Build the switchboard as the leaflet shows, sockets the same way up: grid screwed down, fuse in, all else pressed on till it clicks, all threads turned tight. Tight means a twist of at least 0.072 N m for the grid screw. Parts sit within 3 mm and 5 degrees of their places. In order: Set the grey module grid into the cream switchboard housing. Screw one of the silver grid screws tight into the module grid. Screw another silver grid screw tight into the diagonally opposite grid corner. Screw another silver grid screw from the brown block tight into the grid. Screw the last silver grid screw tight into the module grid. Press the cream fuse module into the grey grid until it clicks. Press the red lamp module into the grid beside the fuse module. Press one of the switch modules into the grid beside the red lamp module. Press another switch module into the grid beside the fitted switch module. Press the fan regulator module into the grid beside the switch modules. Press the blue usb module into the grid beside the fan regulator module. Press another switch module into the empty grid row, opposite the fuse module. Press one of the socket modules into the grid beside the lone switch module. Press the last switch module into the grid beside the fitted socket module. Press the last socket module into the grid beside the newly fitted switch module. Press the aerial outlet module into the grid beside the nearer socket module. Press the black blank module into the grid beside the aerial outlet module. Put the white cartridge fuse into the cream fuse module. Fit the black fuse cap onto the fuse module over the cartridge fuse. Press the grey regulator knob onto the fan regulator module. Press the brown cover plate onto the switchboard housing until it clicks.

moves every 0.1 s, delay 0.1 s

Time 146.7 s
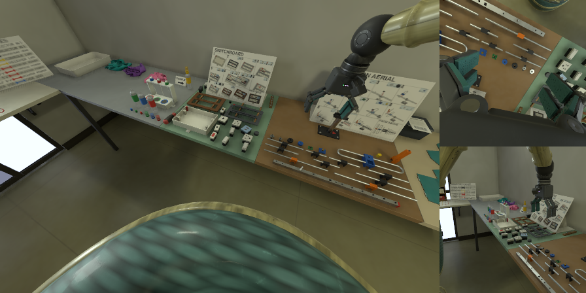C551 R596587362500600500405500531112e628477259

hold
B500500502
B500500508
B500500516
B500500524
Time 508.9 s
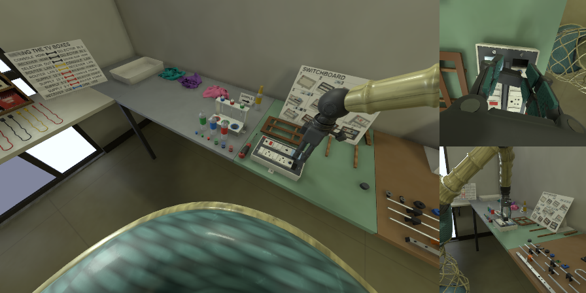C551 R586623338503600497439499421044e642492265

R501511488499490500500
R500512496
R500509499
R500504500
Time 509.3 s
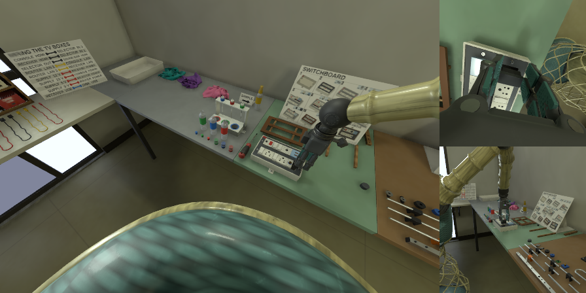C551 R586628334503600496446498416044e643493265

Re503503500
hold
hold
R499504500500500502500
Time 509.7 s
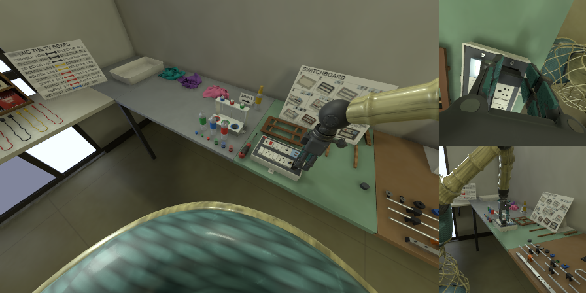C551 R586628335503600496446498416044e644494265

R500508500500500503500
R501509500
R500507501
R499504501
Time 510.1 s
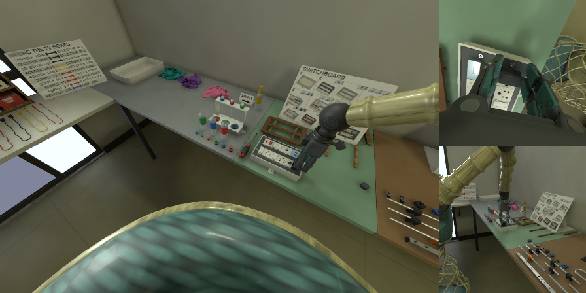C551 R586631335500600496446496416044e645497266

R499502501
R500501501
R499501502
R499501502
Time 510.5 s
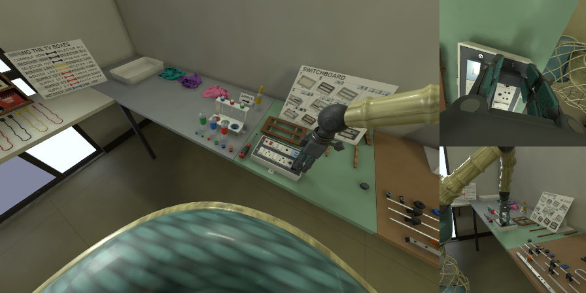C551 R586632335500600496446497416044e645497267

R499502500
R500503499502500501500
R501504498503500502500
hold
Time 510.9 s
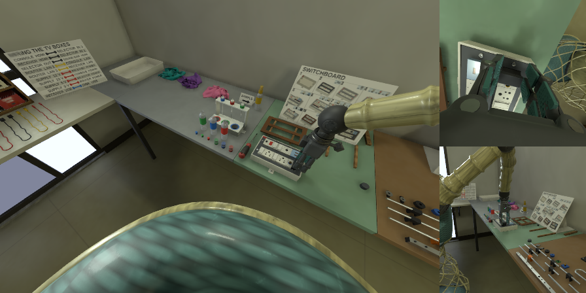C551 R586633335499600499446498416044e646497266

hold
hold
hold
R500504499501500501500
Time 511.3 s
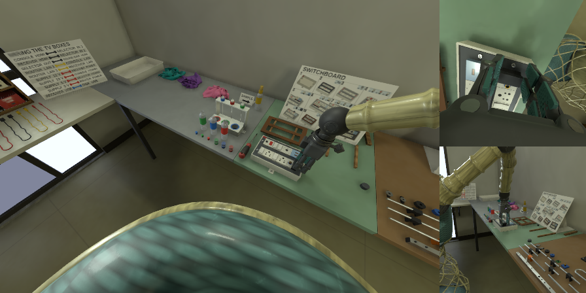C551 R586633335498600498446498416044e646498266

R500508499502500501500
R500510500e504505502
R500510500
R500509500500500500500
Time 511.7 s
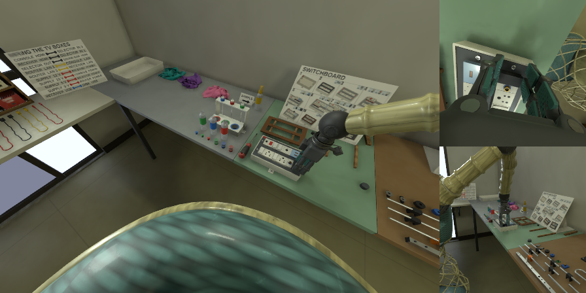C551 R586636335497600500446499416044e648500267

R500509500
R500508500
R500507500
hold
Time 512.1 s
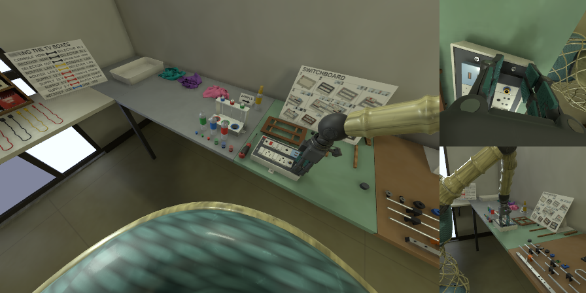C551 R587638335497600502446500416044e648500267

hold
R500503500
R500499500
hold
R500499500
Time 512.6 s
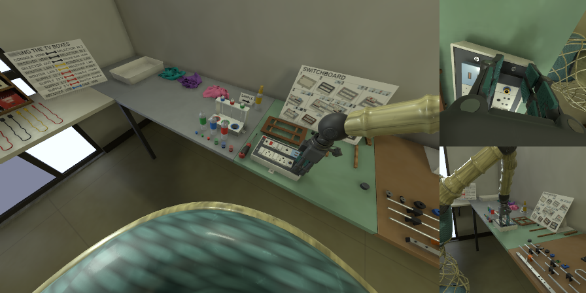C551 R586637335498600501446499416044e647499267

hold
hold
R500499500500500500510
R500499500500500500508
hold
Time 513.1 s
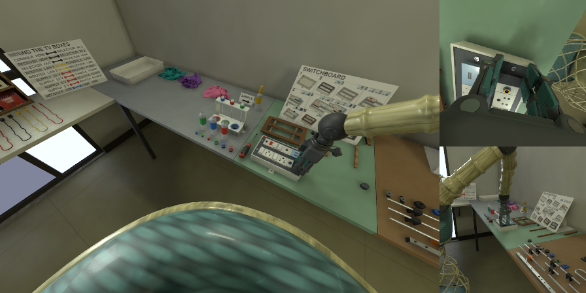C551 R587637335498600501446499416052e647499267

hold
hold
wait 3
R500499500500500500460
R500499500500500500460
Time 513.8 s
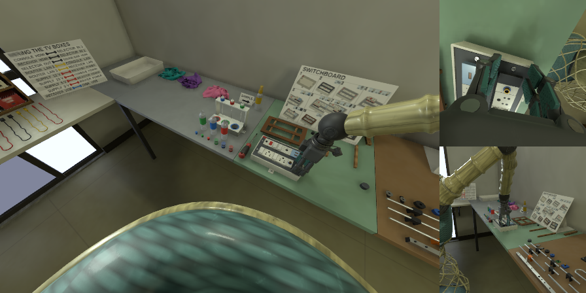C551 R587637335497600501446499416045e647499267

R500499500500500500460
R500499500500500500490
R500499500500500500490
R500499500500500500490
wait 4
R500501500
R500502500
R500505500
R500507500
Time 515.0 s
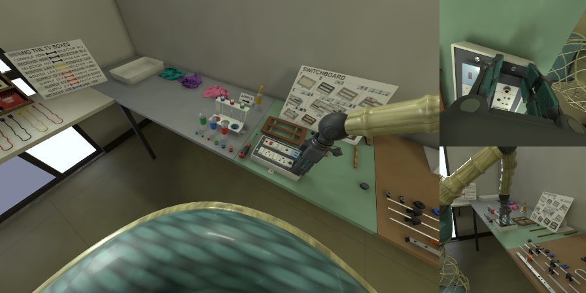C551 R587637335497600501446499416044e647500267

R500507500
hold
hold
R500502500
R500499500
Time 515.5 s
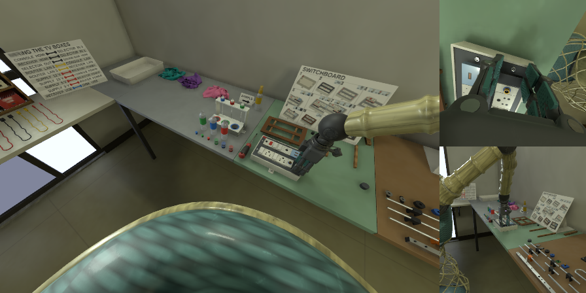C551 R587637335497600501446500416044e647499267

R500498500
hold
hold
R499499500500500500510
R499499500500500500506
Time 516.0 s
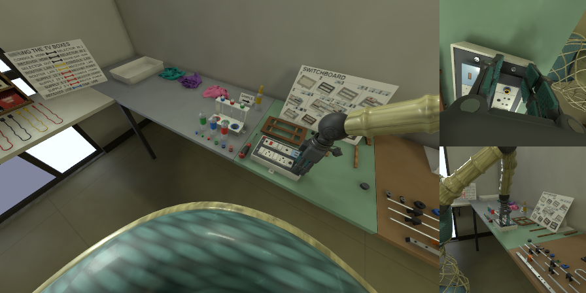C551 R587637335498600501446499416044e647499267

hold
R500499500
Re503503499
hold
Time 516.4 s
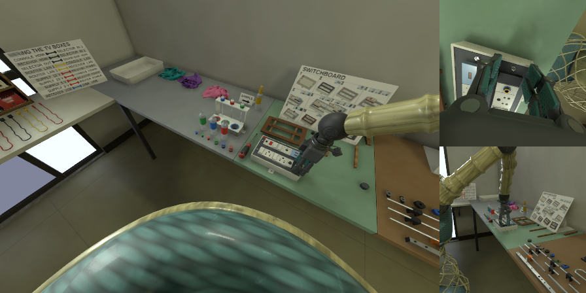C551 R587637335498600501446499416050e647499267

R500497500
R500491500
R503482500
R509474501
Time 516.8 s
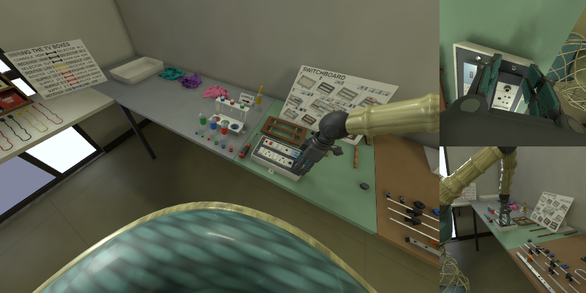C551 R587634335497600501446499416050e648498263

R521474503500501500500e512500470
R537482505500502500500e519509467
R550492506500503500500e522515468
R557497507500503500500e522517471
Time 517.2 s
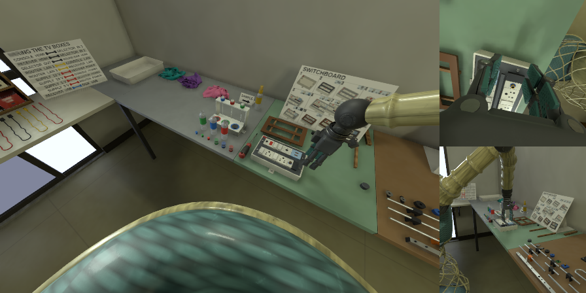C551 R599625336497600501444499417050e655501250

R559499508500503500500e520519473
R560500508500503500500e518519476
R561501507500504500500e515518479
R561500508501504499500e513517482
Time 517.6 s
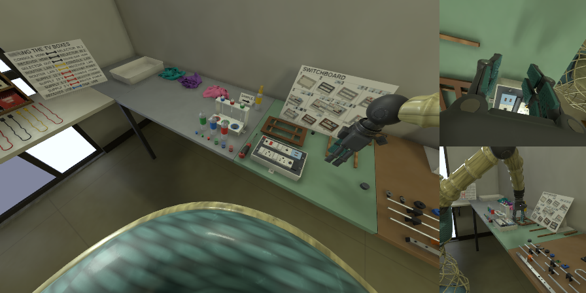C551 R624625339496600501441499420050e663510239

R560500508501503499500e512517485
R560500508500503499500e510515489
R561500508500504499500e509515493
R561500509500504499500e508514496
